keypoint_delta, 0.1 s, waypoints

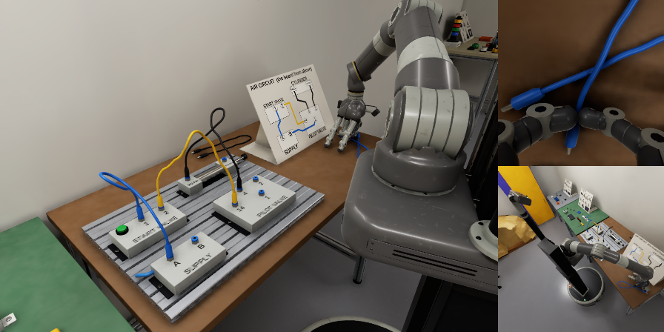R 405 583 1229, 0 100 0, -68 0 -73, 0, tips 0 -16 158, 30 122 159, 0 7 160, -30 120 161. Base. Camera 590, 0 50 87, 100 1 0

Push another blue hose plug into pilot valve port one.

R500497499t500515492i500495504m500479485r500496504
